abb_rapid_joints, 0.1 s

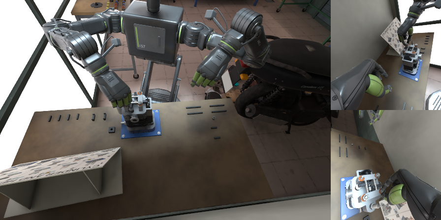R joints 104 19 -80 77 102 -71 -5, 523 30 1029, 1 -1 -100, 42 91 -1, 1, tips 12 36 124, 19 58 126, 7 45 69, -10 41 62, -21 41 56. L joints 94 70 -49 108 104 -91 29, 404 273 1093, -8 -25 -97, -94 35 -1, 11, tips 15 -28 125, 15 -65 126, 7 -43 74, -10 -40 66, -22 -39 59. Torso joints 301. Base. Camera 822 246 1498, -54 -10 -83, -24 97 3
T_ROB_R: MoveAbsJ [103.8,19.1,-79.5,77.1,102.2,-70.6,-5.0], vmax, fine, tool0;
T_ROB_R: g_MoveTo 0.9;
T_ROB_R: Set_thumb [12.4,35.7,124.5];
T_ROB_R: Set_index [19.0,58.3,126.3];
T_ROB_R: Set_middle [6.8,44.9,69.4];
T_ROB_R: Set_ring [-9.7,41.4,61.9];
T_ROB_R: Set_little [-21.0,40.8,55.7];
T_ROB_L: MoveAbsJ [94.0,69.9,-49.2,108.5,104.3,-91.4,29.2], vmax, fine, tool0;
T_ROB_L: g_MoveTo 10.8;
T_ROB_L: Set_thumb [15.4,-28.4,124.8];
T_ROB_L: Set_index [15.0,-65.1,125.5];
T_ROB_L: Set_middle [6.6,-43.2,74.1];
T_ROB_L: Set_ring [-9.8,-40.5,65.6];
T_ROB_L: Set_little [-21.5,-38.8,59.1];
Set_torso [301.1];
Set_base [0.0,0.0,0.0];

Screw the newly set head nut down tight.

T_ROB_R: MoveAbsJ [103.7,19.1,-79.6,77.2,102.2,-70.6,-5.0], vmax, fine, tool0;
T_ROB_R: g_MoveTo 0.0;
T_ROB_R: Set_thumb [19.5,49.3,119.7];
T_ROB_R: Set_index [18.5,43.9,120.6];
T_ROB_R: Set_middle [6.8,44.8,68.6];
T_ROB_R: Set_ring [-9.8,41.4,61.1];
T_ROB_R: Set_little [-21.1,40.8,55.3];
T_ROB_L: g_MoveTo 10.6;
T_ROB_L: Set_thumb [15.2,-28.5,124.8];
T_ROB_L: Set_index [14.9,-64.9,125.5];
T_ROB_L: Set_middle [6.5,-43.5,73.6];
T_ROB_L: Set_ring [-9.8,-40.5,65.8];
T_ROB_L: Set_little [-21.3,-38.8,59.1];
